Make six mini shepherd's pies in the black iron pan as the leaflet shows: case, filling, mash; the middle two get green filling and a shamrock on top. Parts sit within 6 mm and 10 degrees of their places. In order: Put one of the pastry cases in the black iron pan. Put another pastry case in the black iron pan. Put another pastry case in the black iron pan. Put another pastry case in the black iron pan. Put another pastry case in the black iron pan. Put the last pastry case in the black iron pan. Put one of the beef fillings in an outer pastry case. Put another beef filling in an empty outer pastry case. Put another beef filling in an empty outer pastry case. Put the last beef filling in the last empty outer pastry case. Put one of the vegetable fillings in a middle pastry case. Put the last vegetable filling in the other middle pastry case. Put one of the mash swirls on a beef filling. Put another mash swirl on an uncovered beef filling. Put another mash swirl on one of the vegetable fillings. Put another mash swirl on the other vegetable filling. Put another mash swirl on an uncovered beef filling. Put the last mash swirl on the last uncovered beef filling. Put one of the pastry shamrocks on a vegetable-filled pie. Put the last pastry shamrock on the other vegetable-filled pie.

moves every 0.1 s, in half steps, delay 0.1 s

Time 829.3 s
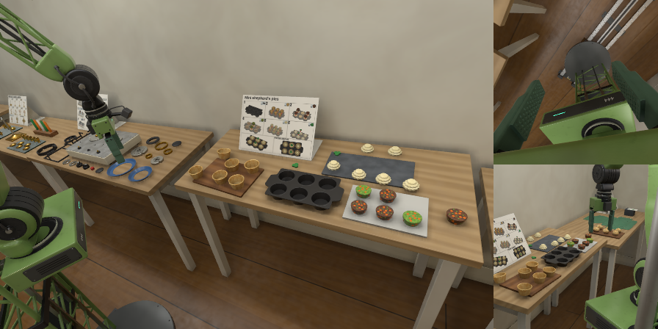C535 R373610443500600499541500409090e318450412

R526570581
R526570578
R526568578
R527568580
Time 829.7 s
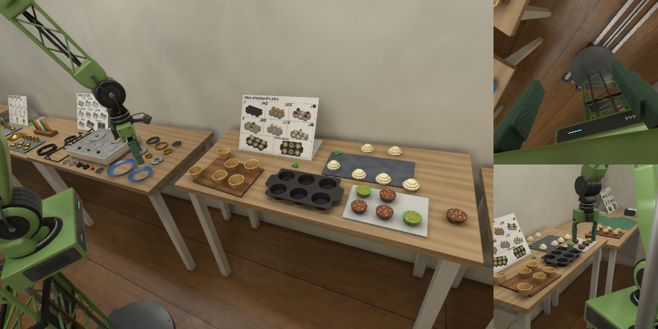C535 R378625460499600499541499409090e339457431

R526568578
R524568580
R526566581
R526566578
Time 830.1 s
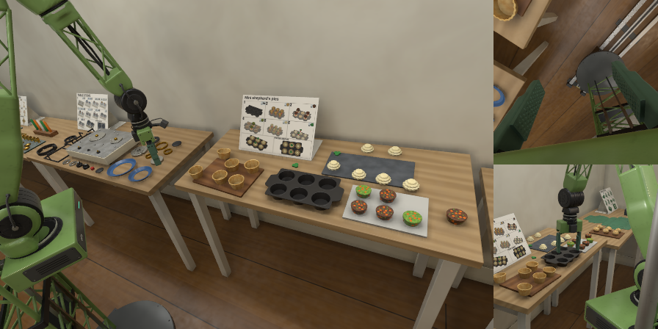C535 R384639477499600499541499409090e354467451

R526568578
R526568578
R526568578
R526566578
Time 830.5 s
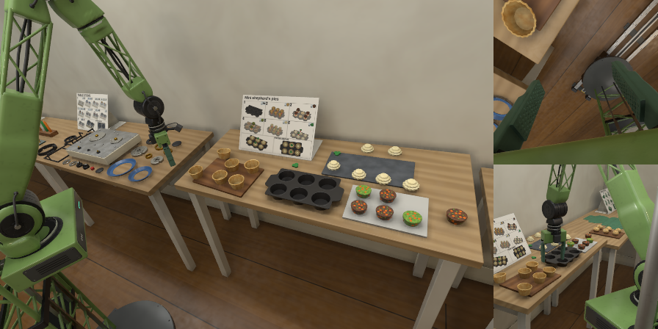C535 R389654494499600499541500409090e365480470

R526568578
R524568580
R526568578
R526568578
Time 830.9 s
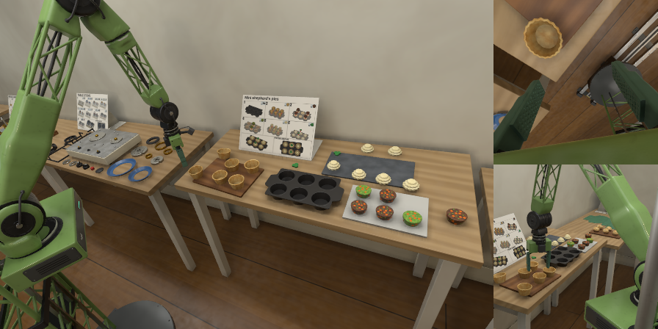C535 R395669511499600499541500409090e372495486

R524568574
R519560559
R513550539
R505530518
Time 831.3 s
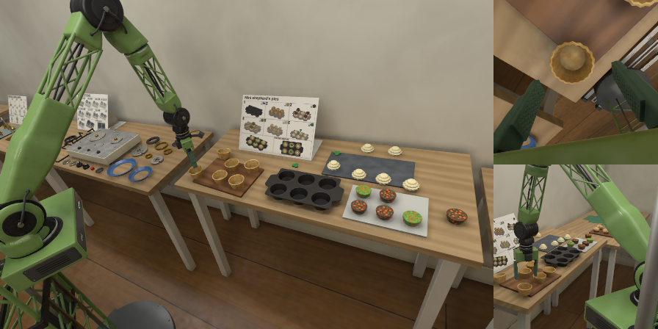C535 R399682523499600499541500409090e377508498

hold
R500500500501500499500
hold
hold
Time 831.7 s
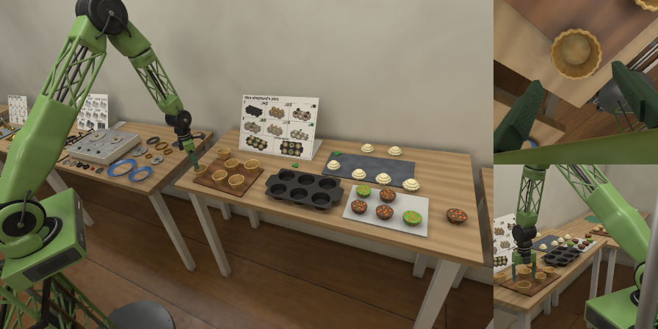C535 R399683524500600500541500409090e378509499

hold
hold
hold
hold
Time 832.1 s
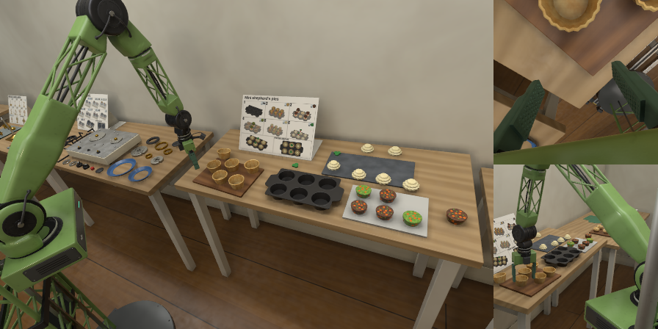C535 R399683524500600500541500409090e378509499

R507482501500510500500
R519468504500520500500
R540472510500528500500
R560488515500532500500
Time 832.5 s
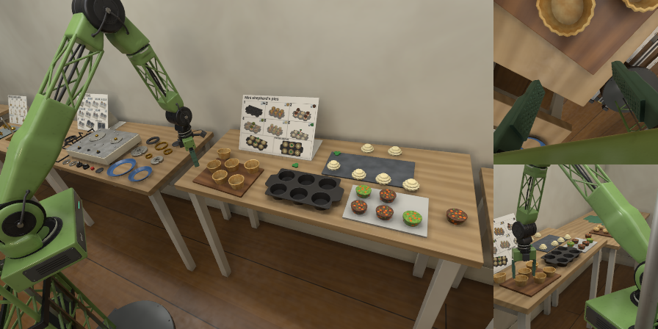C535 R403678525500600500529500404090e378506496

R572506520500536500500
R569516517500536500500
R553528514500530500500
R534532510501522499500
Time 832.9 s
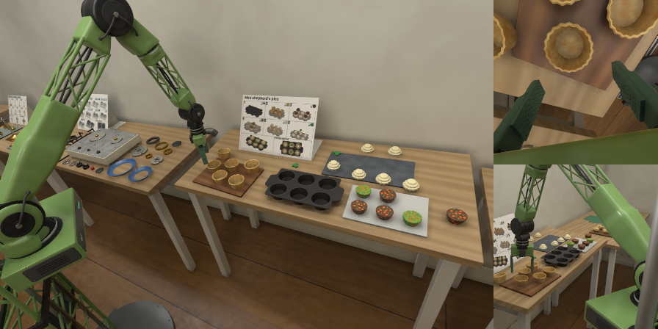C535 R417681529499600500504500400090e386512496

R516520504501512499500
hold
hold
hold
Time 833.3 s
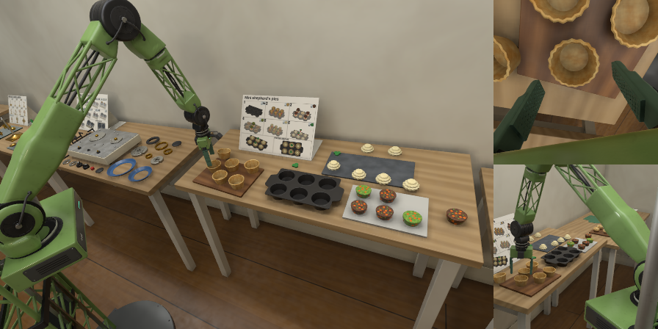C535 R419684529500600500499500400090e388514496

R506518503500508500500
R509532503500514500500
R509536503500512500500
R503530500500508500500
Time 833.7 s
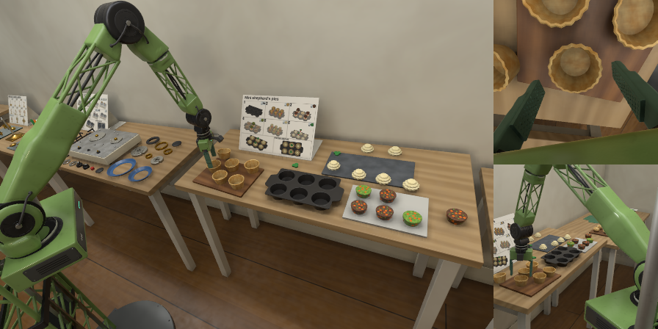C535 R420689530500600500492500400090e390519498

R500522500
R500518500
hold
hold
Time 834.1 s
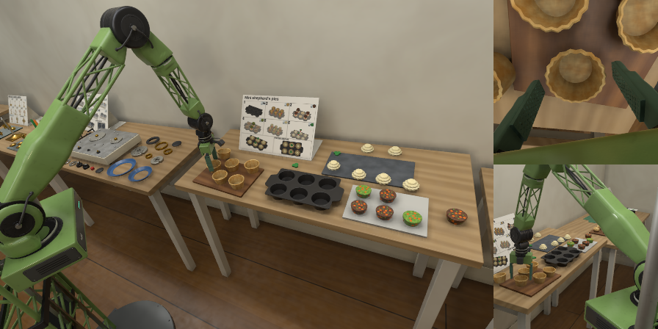C535 R420693529500600500490500401090e392522500

hold
R500500500500500500477
hold
hold
hold
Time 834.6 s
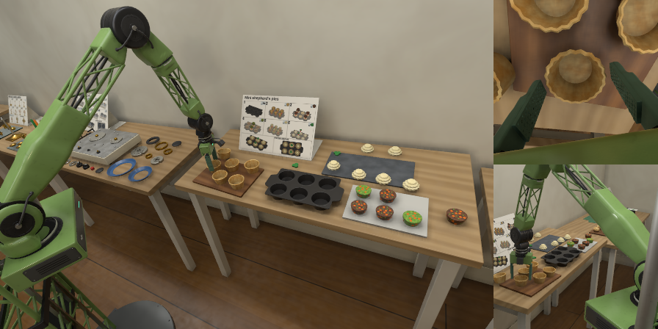C535 R420693530500600500490500401075e392522500

hold
hold
R500488500500500500492
R500466500
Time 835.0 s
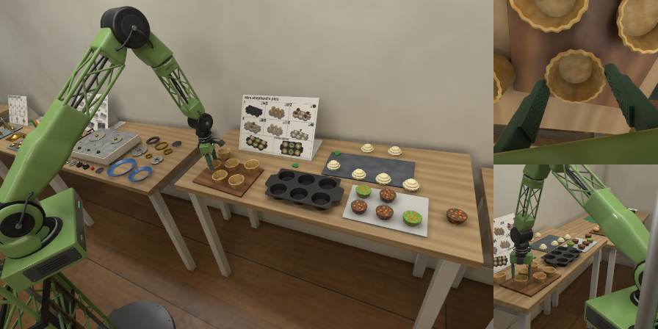C535 R420693529500600500490500401074e391521499

R510444493
R530432479500498500500
R557442462500496500500
R577466449500496500500
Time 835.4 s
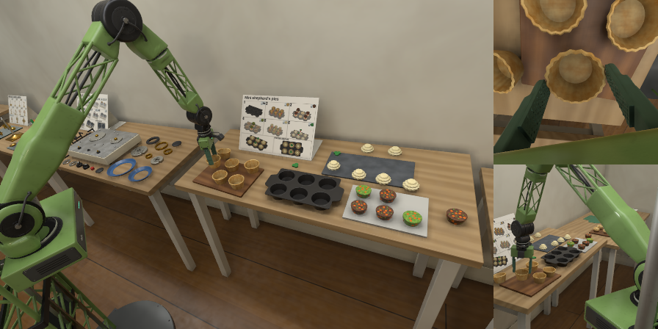C535 R425681527500600500491500400074e391512491

R587488442500496500500
R591498437500496500500
R591500437500494500500
R592502438
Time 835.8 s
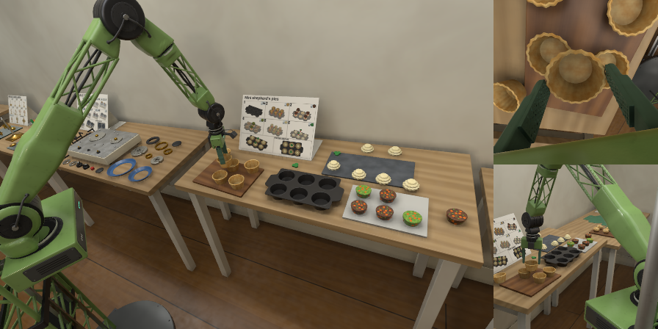C535 R443678514500600500494500400074e402513479

R591502440499496499500
R591500437499494499500
R591500437
R591502437500496500500
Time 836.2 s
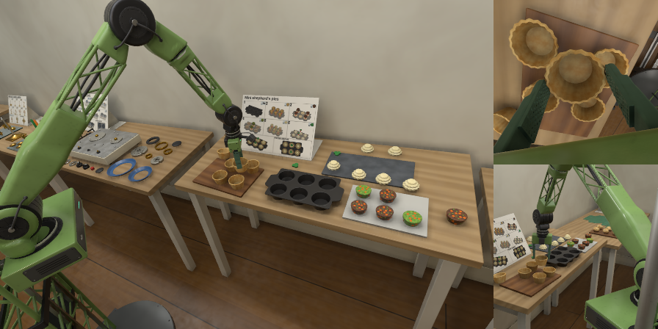C535 R463678501500600500498500400074e413517468

R590502439500496500500
R591500440501494499500
R590500439
R590500439499496499500
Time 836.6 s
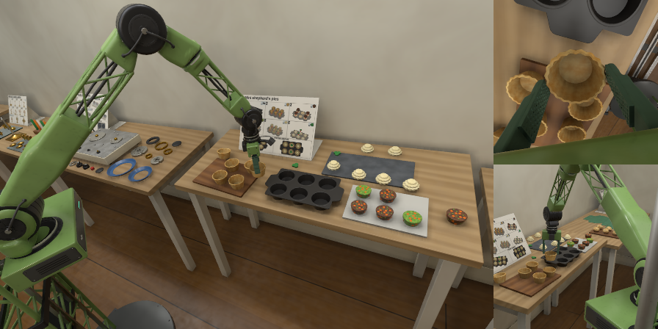C535 R483678487499600501502501400074e422522457

R591500437499496499500
R590500439500494500500
R591502437500494500500
R592502438
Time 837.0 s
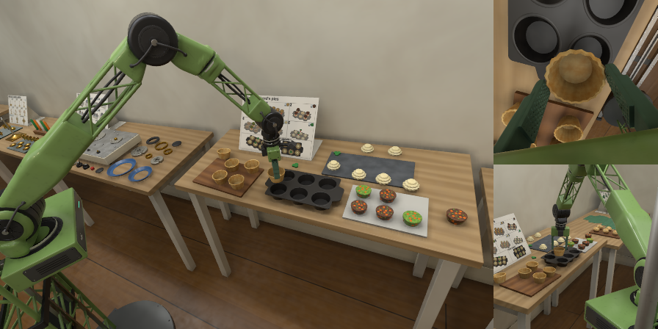C535 R502678474499600500505500400074e432530446

R591500440500496497500
R590500439500494497500
R591502437
R591504437500496500500
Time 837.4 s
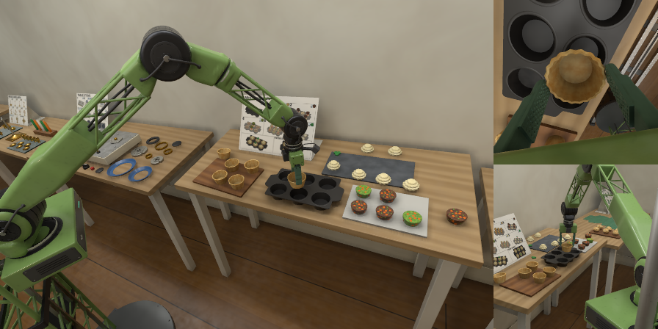C535 R522678461500600500509500400074e440539437

R580508446500496500500
R562516459501496499500
R539520476
R517510488
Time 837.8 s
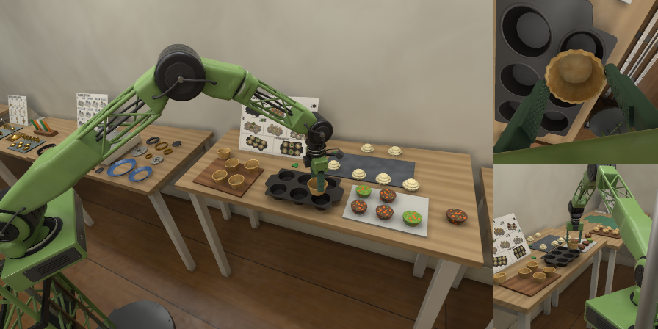C535 R537681450500600501512501401074e447550430

R503502497499500499500
hold
hold
R497528497
